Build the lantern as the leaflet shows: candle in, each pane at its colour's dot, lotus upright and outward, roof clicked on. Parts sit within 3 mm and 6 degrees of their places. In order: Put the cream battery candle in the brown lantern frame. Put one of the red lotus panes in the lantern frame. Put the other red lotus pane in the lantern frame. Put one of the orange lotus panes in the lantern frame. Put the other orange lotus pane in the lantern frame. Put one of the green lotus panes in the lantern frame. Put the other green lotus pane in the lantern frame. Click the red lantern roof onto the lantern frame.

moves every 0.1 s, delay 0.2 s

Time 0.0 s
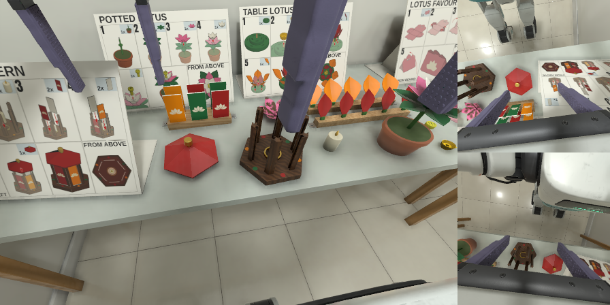C548 R530526286500600500402500481128e601482278 L451545332500600500402500481128e410490270

hold
R500498500 L500498500
R500492500e500492500 L500492500e500492500
R500485500e500484500 L500484500e500484500
R500479500e500479500 L500478500e500479500
R500474500e499477499 L500475500e501478500
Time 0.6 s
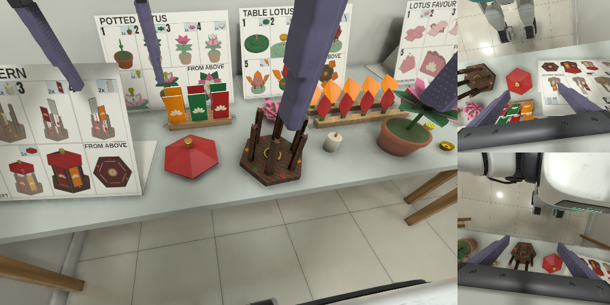C548 R530525286500600500402500481128e601482278 L451545332500600500402500481128e410490270

R500474500e499477499 L500475500e501478500
R500477500e499479500 L500477500e501479500
R500480500e500480500 L500480500e500480500
R500482500e500480500 L500482500e500480500
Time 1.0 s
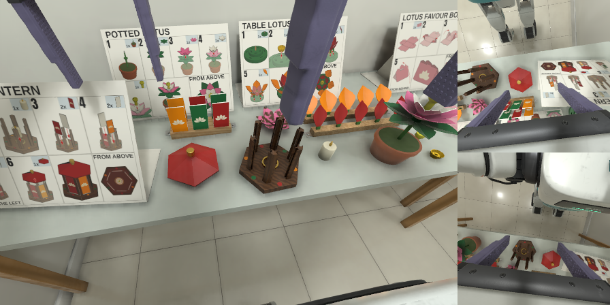C548 R530524286500600500402500481128e600481278 L451543332500600500402500481128e411490270

R500481500e500480500 L500481500e500480500
R500481500e500480500 L500480500e500480500
R500481500e500480501 L500481500e499480500
R500485500e502481501 L500485500e498481500
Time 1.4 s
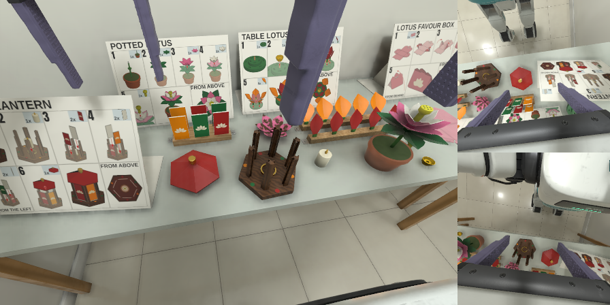C548 R530524286500600500402500481128e600482278 L452543332500600500402500481128e411491270

R500492500e502488501 L500492500e498488500
hold
hold
hold
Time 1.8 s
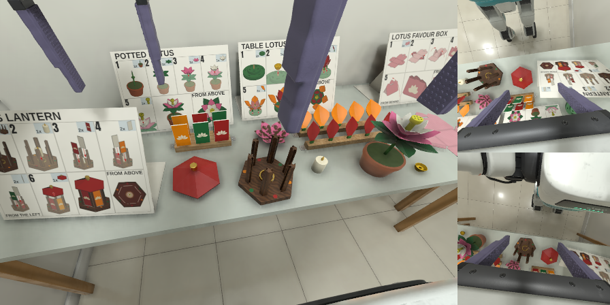C548 R530526286500600500402500481128e601482279 L451545332500600500402500481128e410491270

L500499500
hold
B500500497
B502500488
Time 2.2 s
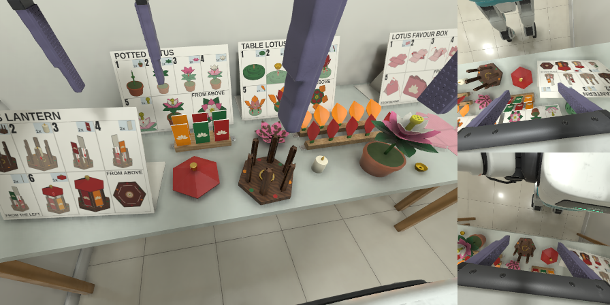C548 R530526286500600500402500481128e601482278 L451545332500600500402500481128e410490270

B503500475
L501500501 B505500463
R501500500 B506500453
R501500500 L501500500 B507500444
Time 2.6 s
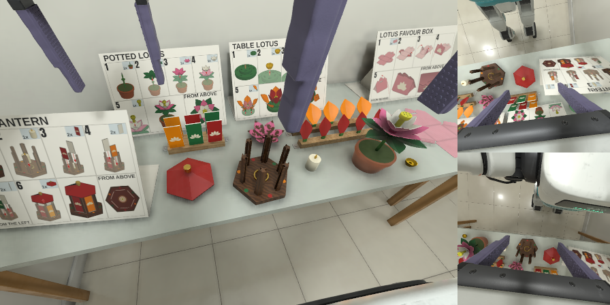C548 R530526286500600500402500481128e601482278 L451545332500600500402500481128e410490270

R501500500 L501500500 B508499436
B509499430
B509499426
B509499424
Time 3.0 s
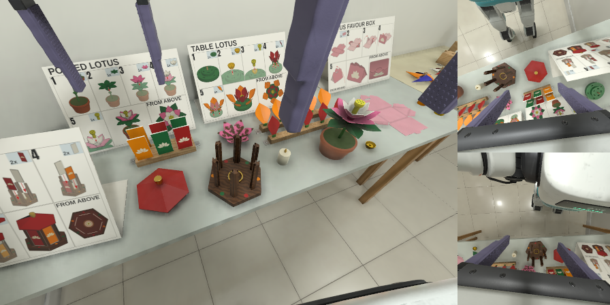C548 R530526286500600500402500481128e599482280 L452545332500600500402500481128e409490267

B509500425
B509500427
L500500500 B509499431
B508499436
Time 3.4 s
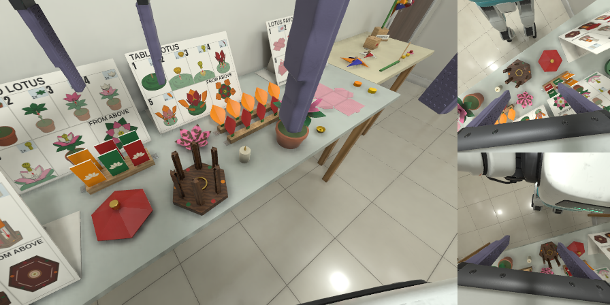C548 R530526286500600500402500481128e601482278 L452545332500600500402500481128e411490271

B507500444
B506500454
B504500464
L499500500 B503500475
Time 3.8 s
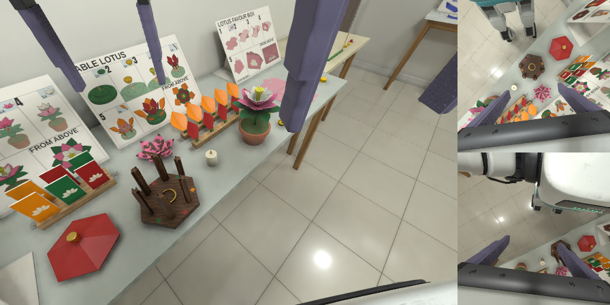C548 R530526286500600500402500481128e601482278 L452545332500600500402500481128e411490271

B502500488
R499500500 L498500500
L498500500
hold
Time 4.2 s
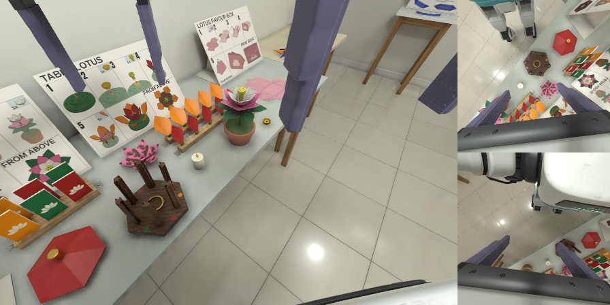C548 R530526286500600500402500481128e601482278 L452545332500600500402500481128e410490270

hold
hold
hold
L500500501500500500460
L504501504500500500460
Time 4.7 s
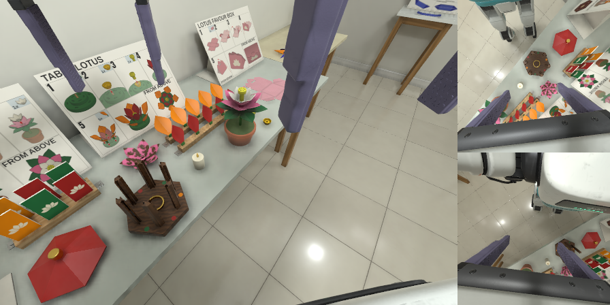C548 R530526286500600500402500481128e601482278 L451545332500600500402500481128e410490270

L510504509500500500460
L523515521
L535528532500500500460
L540543538500500500474
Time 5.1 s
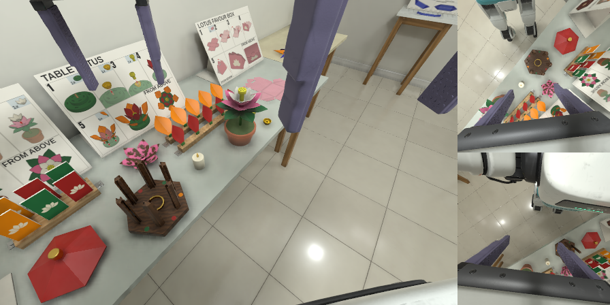C548 R530526286500600500402500481128e601482279 L457548337500600500402500481088e416493275

L539552538
L528556527
L515557515e512526512
L505558506e499522508
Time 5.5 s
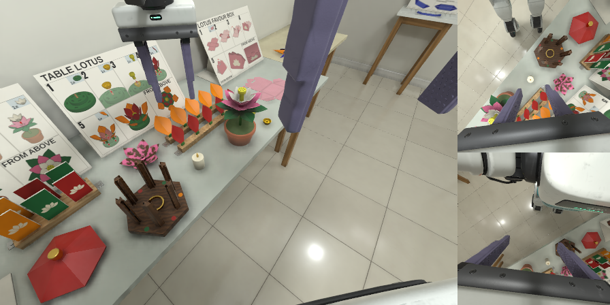C548 R530526286500600500402500481128e601482278 L472569351500600499402500481062e434507287

L501559502
L500560501
L500557500
L500546500
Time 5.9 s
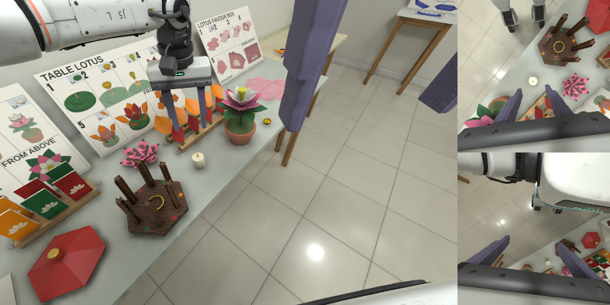C548 R530526286500600500402500481128e601482278 L473598353500600499402500481062e433517291

L500532500
L500517500
L500506500
hold
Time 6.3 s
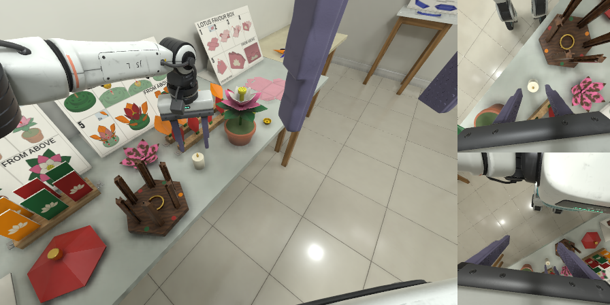C548 R530526286500600500402500481128e601482278 L473610353500600500402500481062e433525292

L500500500
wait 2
L500500502
L500502503
L501510505
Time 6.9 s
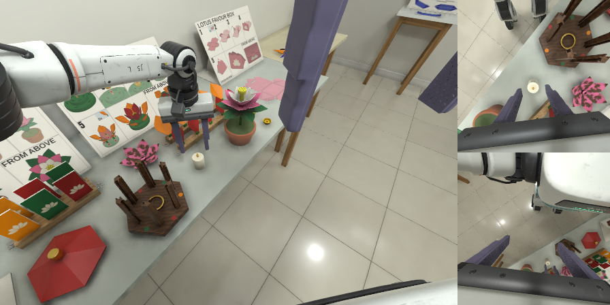C548 R530526286500600500402500481128e601482278 L473611354500600500402500481062e433526292

L501518506500500501492
L501529504
L501535502
L500533500
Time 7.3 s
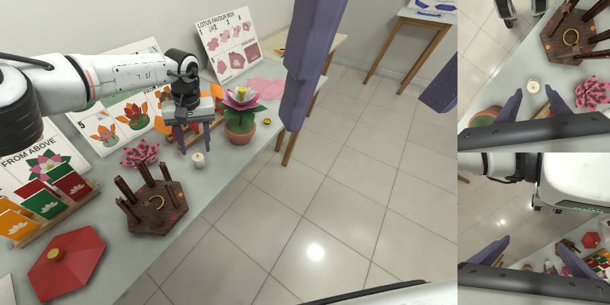C548 R530526286500600500402500481128e601482278 L474620355500600499402499481061e437532293

L500526500
L500516500
L500507500501500500460
L500502501501500500460
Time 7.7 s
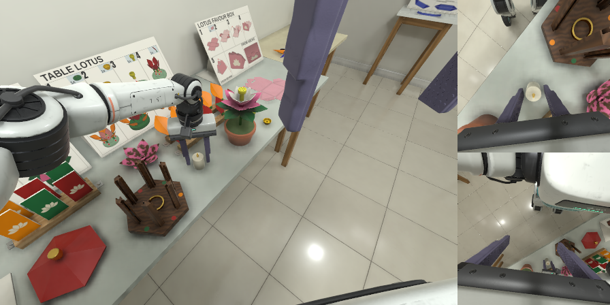C548 R530526286500600500402500481128e601482278 L474630355500600500402499481054e440539293

L500501500500500500462
hold
L500500500
L500495500
L500487500
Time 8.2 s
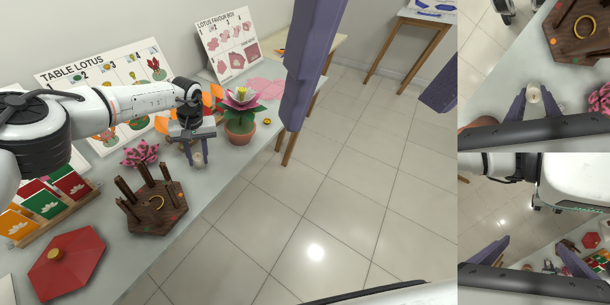C548 R530526286500600500402500481128e601482278 L474630355500600500402500481037e439539293

Re500499500 L500469500e495477500
L500451500
L500439500
L500437499
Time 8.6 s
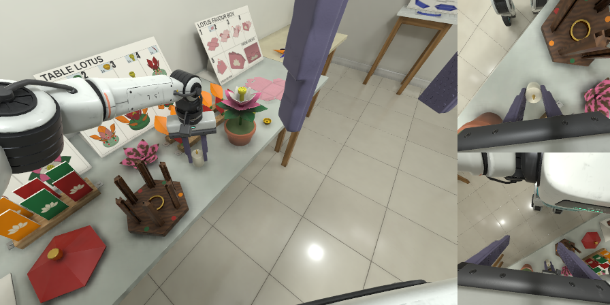C548 R530526286500600500402500481128e601482278 L474621356499600501402500481037e437530293

L498444496499498500500
L494457491499493500500
L485476478500483500500
L474490463500472500500e455469482
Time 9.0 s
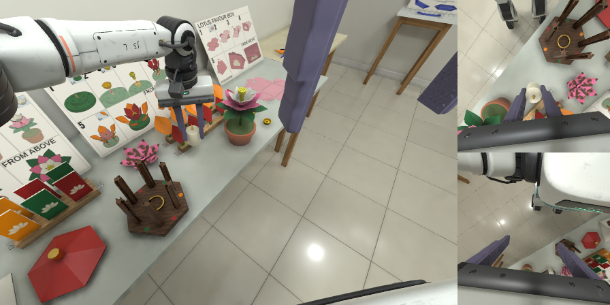C548 R530526286500600500402500481128e601482278 L473593354499600500403500476037e433517290

L467497451500463499500e448468474
L463500445499458499500e449471468
L462501444498458499500e454475465
L465501447498460499500
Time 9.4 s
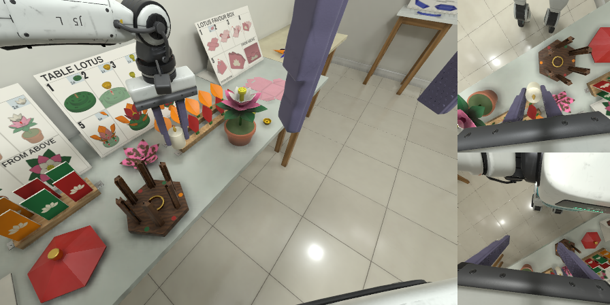C548 R530526286500600500402500481128e601482278 L462591337500600502422501437037e412503279

L473501458499468500500
L481501472499478500500e480495481
L490500487499489500500e487503492
L496500496499496501500e493506499
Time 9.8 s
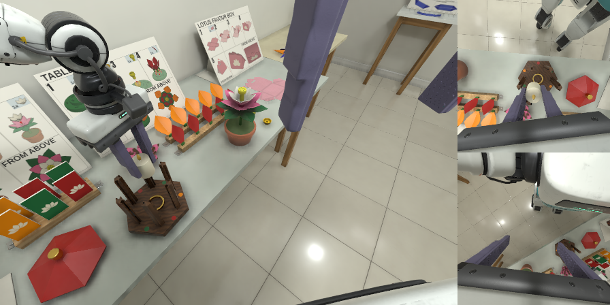C548 R530526286500600500402500481128e601482278 L449591317500600501465501406037e398496266

hold
hold
hold
hold
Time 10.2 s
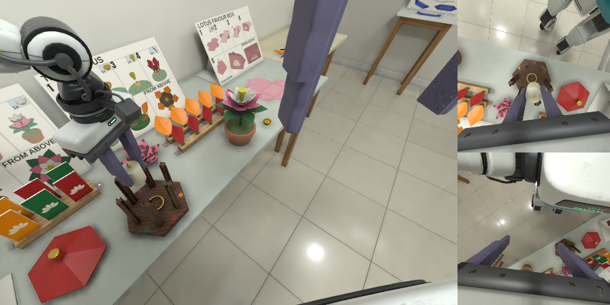C548 R530526286500600500402500481128e601482278 L447591315499600500471500404037e396498266

L501501501
L501503503
L502511504500500499500
L502522505
L501535504
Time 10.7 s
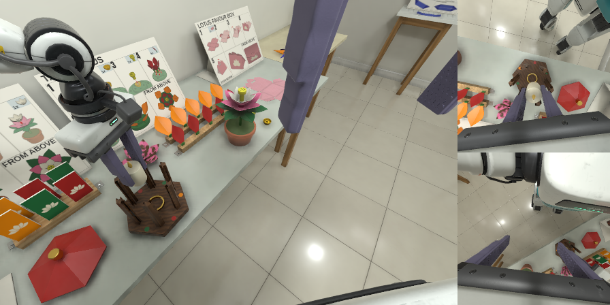C548 R530526286500600500402500481128e601482278 L447592315500600500471500404037e396500267

L500544502e498529514
L500547500
L500546500e498530511
L500537500e498529509
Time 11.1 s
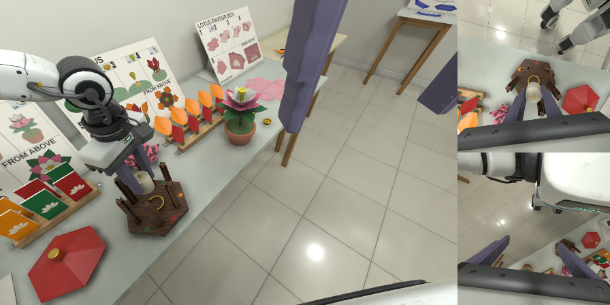C548 R530526286500600500402500481128e601482278 L447611316500600500471500404037e396510273

L501527500
L500517500
L500509500
L500504500
